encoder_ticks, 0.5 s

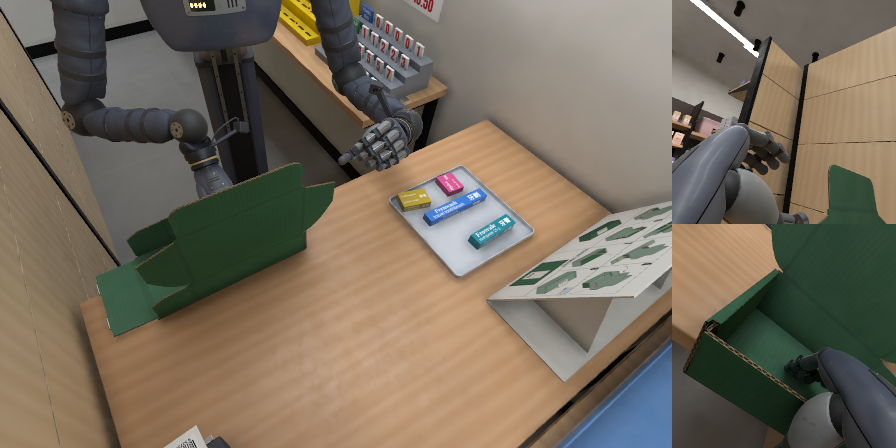R joints 6 22 -46 119 -5 -72 38, 419 -53 11, 10 2 -100, 96 27 10, 96, tips 15 -12 123, 21 105 124, 4 106 126, -12 107 122, -28 103 103. L joints 0 15 9 104 122 -45 -49, 520 177 254, 41 -91 -11, -58 -17 -79, 57, tips 15 -11 125, 21 -82 126, 4 -83 125, -12 -84 122, -28 -86 109. Torso joints 731. Base. Camera 1011 -13 734, -58 20 -79, 28 96 4
2122,2304,1524,3408,1995,1227,2475,96,15,-12,123,21,105,124,4,106,126,-12,107,122,-28,103,103,2051,2219,2145,3235,3435,1539,1489,57,15,-11,125,21,-82,126,4,-83,125,-12,-84,122,-28,-86,109,731,0,0,2048

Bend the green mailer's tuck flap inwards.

2133,2297,1525,3385,2025,1213,2466,96,16,-11,123,21,105,124,6,105,127,-12,106,122,-28,105,102,2086,2187,2086,3218,3409,1575,1456,57,15,-11,125,21,-83,126,4,-83,125,-12,-83,122,-28,-85,110,730,0,0,2048
